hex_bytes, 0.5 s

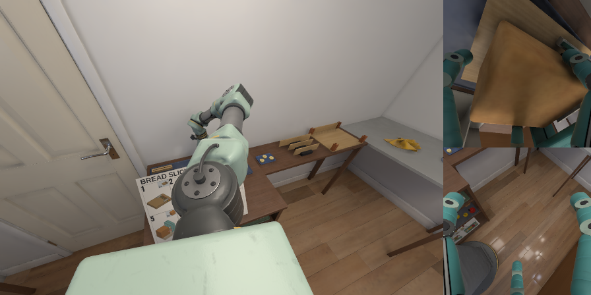R 414 300 -76, 38 67 64, 67 28 -69, 142, tips 0 -82 147, 71 41 147, -71 41 147. L -72 608 645, 21 98 6, 7 -8 99, 127, tips 0 72 147, 62 -35 147, -62 -35 146. Base. Head 80 40. Camera 709, 0 65 76, 100 0 0

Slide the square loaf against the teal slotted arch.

800800800800800800000800800800800800800800800800B1566C7CB8178A58181AB800800800800800800800800800800800800800800
